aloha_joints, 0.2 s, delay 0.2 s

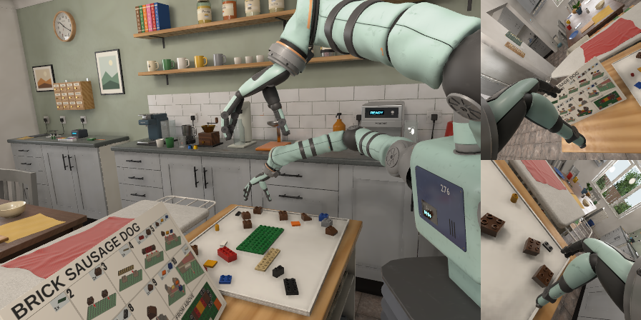R joints 24 95 -31 77 104 -46 22, 485 -622 921, -1 0 -100, 96 -27 -1, 81, tips 13 -10 103, 18 89 104, 3 90 105. L joints 138 61 -83 92 134 -107 95, 486 106 1300, 0 0 -100, -100 0 0, 81, tips 13 10 103, 18 -89 104, 3 -90 105. Torso joints 235. Base. Camera 494 699 1385, 4 -97 -22, -100 -3 -6
[2.402, 1.068, -1.454, 1.609, 2.333, -1.876, 1.665, 1.00, 0.013, 0.010, 0.103, 0.018, -0.089, 0.104, 0.003, -0.090, 0.105, 0.417, 1.652, -0.544, 1.347, 1.817, -0.795, 0.389, 1.00, 0.013, -0.010, 0.103, 0.018, 0.089, 0.104, 0.003, 0.090, 0.105, 0.235, 0.000, 0.000, 0.000]

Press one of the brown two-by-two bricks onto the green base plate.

[2.402, 1.067, -1.455, 1.608, 2.333, -1.876, 1.665, 1.00, 0.013, 0.010, 0.103, 0.018, -0.089, 0.104, 0.003, -0.090, 0.105, 0.420, 1.647, -0.547, 1.344, 1.797, -0.790, 0.400, 1.00, 0.013, -0.010, 0.103, 0.018, 0.089, 0.104, 0.003, 0.089, 0.105, 0.235, 0.000, 0.000, 0.000]
